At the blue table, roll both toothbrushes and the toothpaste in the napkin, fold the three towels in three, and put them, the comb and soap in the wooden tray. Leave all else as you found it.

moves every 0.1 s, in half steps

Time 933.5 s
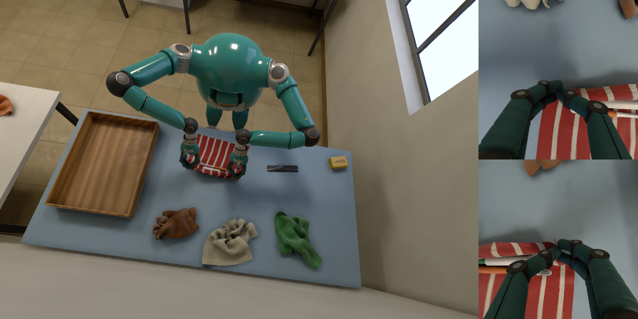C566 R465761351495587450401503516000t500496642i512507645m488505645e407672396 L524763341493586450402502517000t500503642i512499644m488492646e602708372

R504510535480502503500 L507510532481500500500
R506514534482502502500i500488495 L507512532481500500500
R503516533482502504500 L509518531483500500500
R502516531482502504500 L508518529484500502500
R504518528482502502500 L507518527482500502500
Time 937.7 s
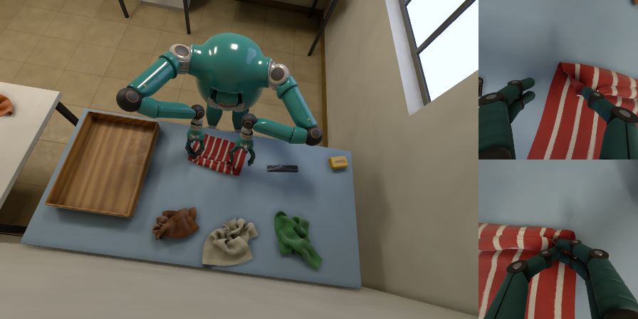C566 R469770370492579439402504518000t500496642i512506645m488505645e412685390 L531763360493586450400496505072t500545645i512456647m488455647e608712375

hold
L500500500502500499500
hold
hold
hold
L495500498505488502500
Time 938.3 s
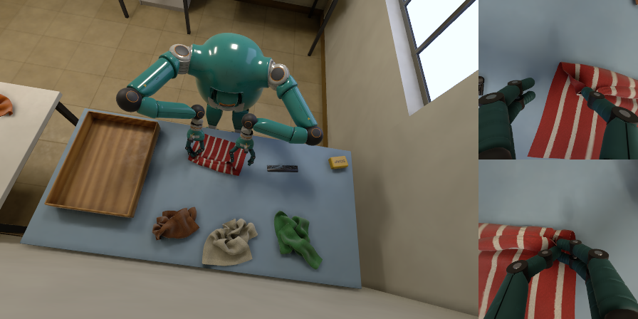C566 R469770370492579439402504518000t500496642i512506645m488505645e412685390 L531763360494587451400496505072t500545645i512456647m488456647e608711375

L490498495512474504500
L485496495515470505500
L485498495515470505500
L483498495515472505500
L483496495515472505500
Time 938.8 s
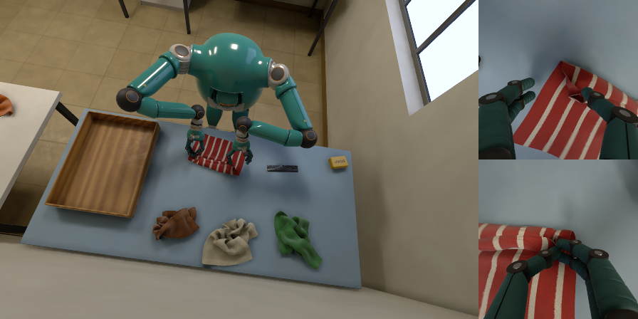C566 R469770370492579439402504518000t500496642i512506645m488505645e412685390 L528763359501592462403492478072t500545645i512456647m488456647e601714372

L482496496515472505500e474490488
L481496494515472505500e476478487
L481496494515470505500e475488490
L481498494515470505500e476498492
L478498493515472505500e478488491
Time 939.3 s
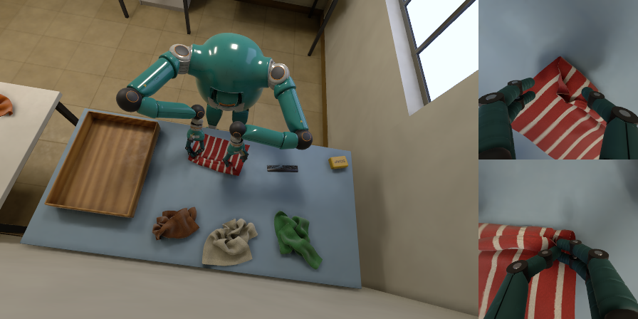C566 R469770370492579439402504518000t500496642i512506645m488505645e412685390 L523762358505597476413492451072t500545645i512456647m488456647e594711369

L480496492515472505500e480482492
L481496494513472506500e483490493
L481496494513470506500
L481496494515470505500
L481496494515472507500
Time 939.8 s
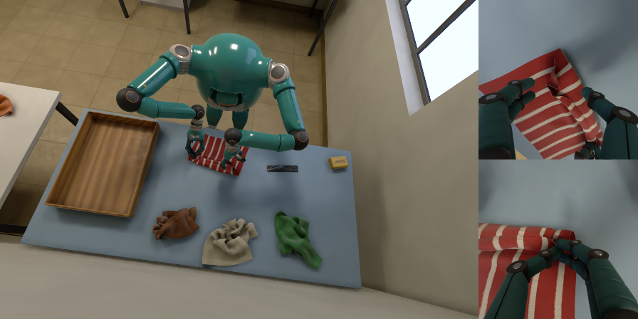C566 R469770370492579439402504518000t500496642i512506645m488505645e412685390 L517761356504599490431496428072t500545645i512456647m488456647e589710367

L481498494515472507500
L483498493515472505500
L485498495515472505500
L485498495515472505500
L487498494515470505500
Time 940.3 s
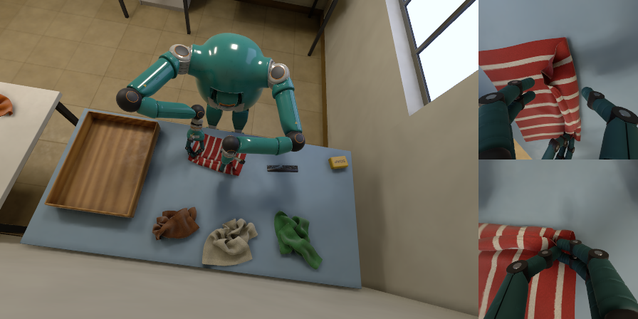C566 R469770370492579439402504518000t500496642i512506645m488505645e412685390 L513760355499600505453504412072t500545645i512456647m488456647e586712367

L488498496513470506500
L490498497513472506500
L492498496513474506500
L495500498508484504500
hold
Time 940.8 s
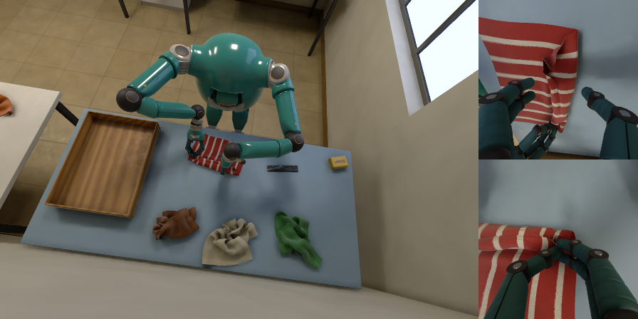C566 R469770370492579439402504518000t500496642i512506645m488505645e412685390 L510760354491599515475512404072t500545645i512456647m488456647e586714367

hold
L500500500500500500500
hold
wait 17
R498500501m500489495
Rt500501499i500500499m500500499
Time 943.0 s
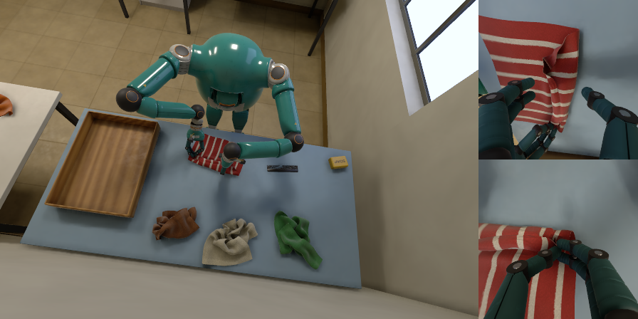C566 R469770370492579439402504518000t500496642i512506645m488505645e412685390 L510760354491598515476513404072t500545645i512456647m488456647e585714367

R496498501t500477504i500522503m500522503
R494498502t500465504i500533502m500532502e499490503
R494498502t500464503i500531502m500531502e508476499
R496498501t500476500i500522499m500523499e521458495
R499500503m500513499e555434487
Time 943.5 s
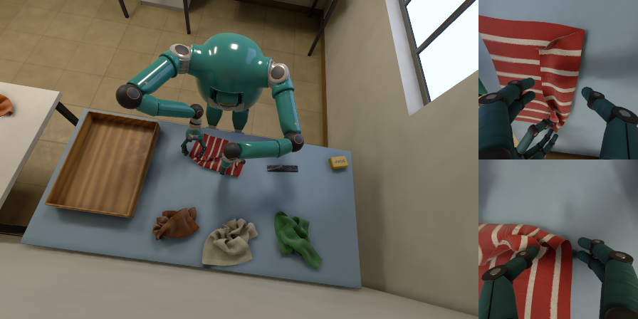C566 R468770371493579439402505518065t500458646i512540647m488540647e413680390 L510760354491598515476513404072t500545645i512456647m488456647e585714367

R494496502e576408488
R492488501506504498500e573404504 L502500499
R493484505511508494500i500501500m500501500e563408516
R494474508513508493500e598386531
R494468506511508494500e615378544
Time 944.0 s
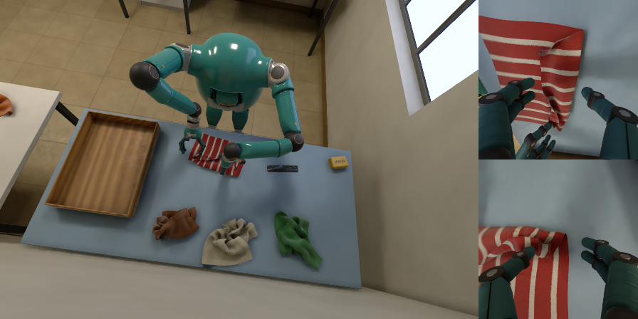C566 R466765372494583444403507522072t500455645i512544646m488544646e435653392 L510760354491598515476512404072t500545645i512456647m488456647e586713367

R494470506511510496500e564420543
R496476506511508494500e506454534
R497488503507504495500e491478518
R498498501504502499500e496494506
R502498499e499498503
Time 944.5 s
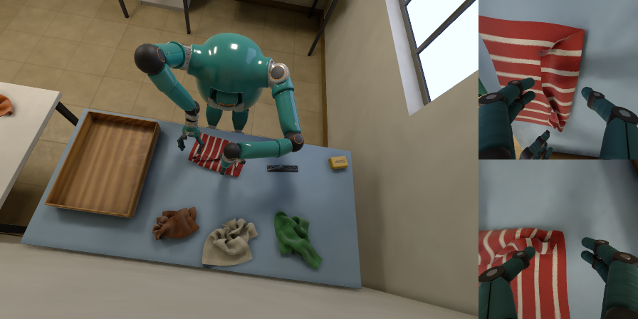C566 R465761373494587450404509527072t500455645i512544646m488544646e442641399 L510760354491598515476513404072t500545645i512456647m488456647e586714367

hold
R502500499500502500500
R505500496505514496500e487504498 L498500501502500499500
R510500492512526492500e472508499
R513500489513532489500e467512497
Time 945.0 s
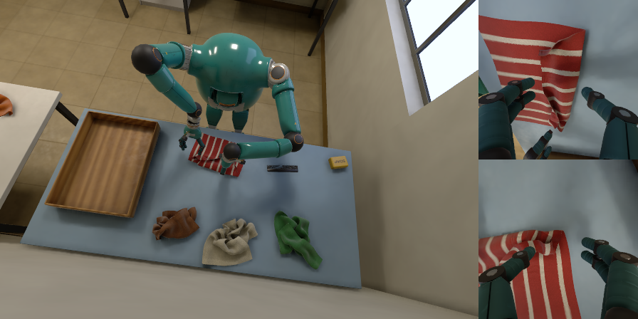C566 R467761372491590456409511541072t500455645i512544646m488544646e439642399 L510760354491598516476513404072t500545645i512456647m488456647e585714367

R516498490513532489500e466518495 L497502499502500499500
R516498490513532489500e463522492
R515498488513534489500e463530490 L498502501503500501500
R516498486513534489500e462536488 L498502501
R519500487515532488500e466538487 L498502501502500499500
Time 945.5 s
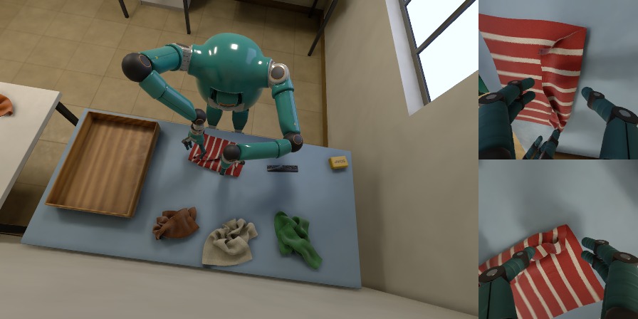C566 R471761369489595472428512568072t500455645i512544646m488544646e429649397 L510761355491598518476515404072t500545645i512456647m488456647e585714367

R519498487513532489500e479528488 L497498499502502499500
R517498488514532491500 L498502501
R519498487514532491500 L498504501502500499500
R520498484513532489500 L496502501
R518498485513534489500 L496500501503500501500
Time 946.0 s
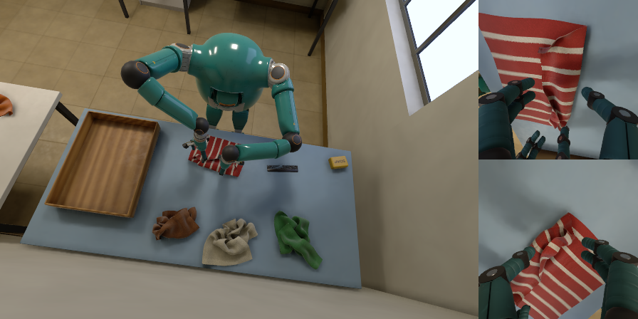C566 R477760366492599488454507588072t500455645i512544646m488544646e427655394 L509761355492598519475517405072t500545645i512456647m488456647e583714367

R516500486513534489500 L497502499
R517500488513532489500 L497502499502500499500
R517498488513532489500 L498502501502500499500
R516498486513532489500 L498500501
R515500488513532489500 L497502499502500499500
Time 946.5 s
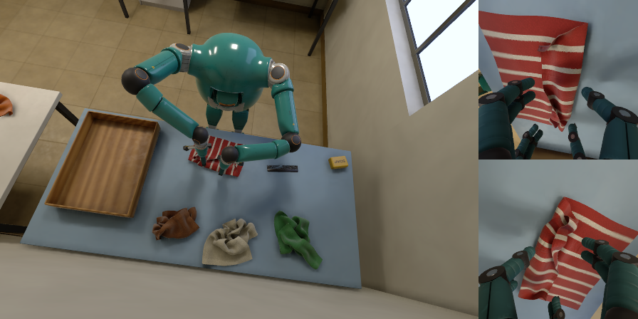C566 R481760363501600502484498599072t500455645i512544646m488544646e426660391 L508761355492597521475518405072t500545645i512456647m488456647e583715367

R513500489513532489500
R513498489514534491500 L498500501502502499500
R511498490514534491500 L498500501503502501500
R510500492513532489500e495510498
R508500493513532489500e489512500 L498502501502500499500
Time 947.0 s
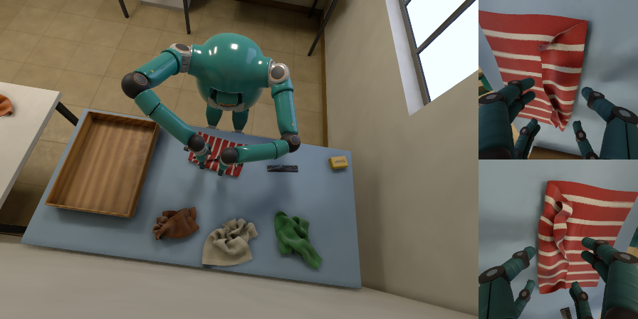C566 R485760361513598513515485598072t500455645i512544646m488544646e424664390 L508762355492597523474520406072t500545645i512456647m488456647e582715367

R506498494511530490500e487512500
R503500497508518493500
hold
hold
hold
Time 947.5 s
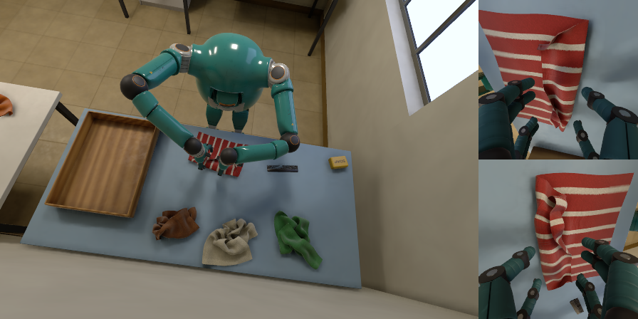C566 R486759360519597516525479594072t500455645i512544646m488544646e423666390 L508762355492597524474521406072t500545645i512456647m488456647e581715366

R498512494498500501500t500503500i500497500m500497500 L499512496498498501500t500497500i500503500m500503500
R499524490496498501500t500506500i500496500m500495500 L499522492496498501500t500494500i500504500m500504500
R499528490494498502500t500502500i500498500m500497500 L499528492496498501500t500497500i500503500m500503500
R499526492t500507500i500494500m500494500 L499526492496498501500t500492500i500506500m500506500
R499522496498498501500t500499500i500500501m500501500 L499522496t500501500i500501500m500501500
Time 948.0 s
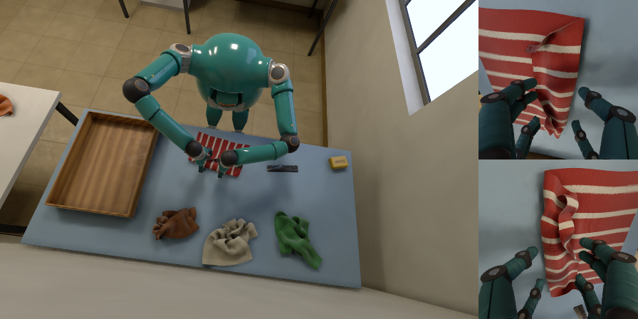C566 R485766358518597514524482595062t500461645i512539647m488539647e424669388 L507768353491597521476518405061t500539645i512461647m488461647e582717367

R500518500i500501500m500501500 L499518498i500499500m500499500
R500516500i500502500 L500516500m500498500
R500514500 L500514500
R500512500 L500510500
R500508500 L500506500
